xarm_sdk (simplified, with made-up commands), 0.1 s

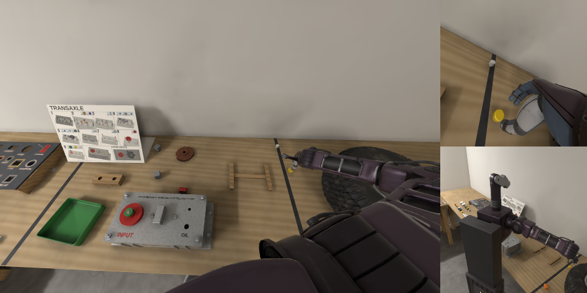R 364 -499 66, 0 0 -100, 62 -79 0, 36, tips 13 15 104, 20 64 106, 5 64 105, -9 33 56, -18 33 50. Base. Head -20 50. Camera 122 -30 669, 60 -22 -77, -34 -94 0
arm.set_servo_cartesian([363.9, -499.5, 65.8, -179.9, 0.0, 38.0])
arm.set_gripper_position(385)
arm.move_thumb(12.9, 14.8, 104.2)
arm.move_index(20.4, 63.9, 105.6)
arm.move_middle(5.3, 63.9, 105.3)
arm.move_ring(-8.7, 33.4, 55.6)
arm.move_little(-18.3, 32.9, 49.7)
base.move(0.0, 0.0, 0.0)
head.move(-20.0, 50.0)

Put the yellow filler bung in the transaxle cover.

arm.set_servo_cartesian([364.9, -500.8, 57.3, -179.9, 0.0, 38.0])
arm.set_gripper_position(386)
arm.move_thumb(12.6, 15.1, 104.2)
arm.move_index(20.4, 64.0, 105.5)
arm.move_ring(-8.7, 33.4, 55.5)
arm.move_little(-18.1, 32.9, 49.8)
base.move(0.0, -0.1, 0.0)
